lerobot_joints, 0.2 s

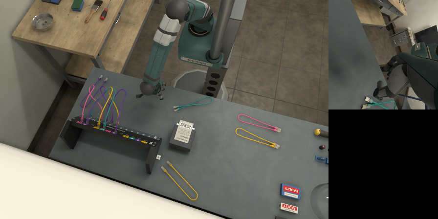R joints -75 41 97 76 144, 160 404 933, -35 5 -94, 22 -96 -14, 24, tips 16 20 106, 17 74 107, 6 44 74. Torso joints 674. Base. Camera -76 933 2090, 16 -34 -93, -95 -30 -5
{"j1.pos": -75.0, "j2.pos": 41.3, "j3.pos": 96.9, "j4.pos": 75.6, "j5.pos": 144.4, "grip.pos": 25, "thumb_x.pos": 16.1, "thumb_y.pos": 19.8, "thumb_z.pos": 106.2, "index_x.pos": 16.6, "index_y.pos": 73.7, "index_z.pos": 107.4, "middle_x.pos": 6.1, "middle_y.pos": 43.6, "middle_z.pos": 74.1, "t1.pos": 674.2, "forward.pos": 0.0, "left.pos": 0.0, "turn_left.pos": 0.0}

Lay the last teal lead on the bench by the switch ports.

{"j1.pos": -76.0, "j2.pos": 41.6, "j3.pos": 97.0, "j4.pos": 75.3, "j5.pos": 144.4, "grip.pos": 25, "thumb_x.pos": 16.2, "thumb_y.pos": 19.3, "thumb_z.pos": 106.2, "index_x.pos": 16.5, "index_y.pos": 73.6, "index_z.pos": 108.0, "middle_x.pos": 6.1, "middle_y.pos": 43.6, "middle_z.pos": 74.2, "t1.pos": 674.2, "forward.pos": 0.0, "left.pos": 0.0, "turn_left.pos": 0.0}
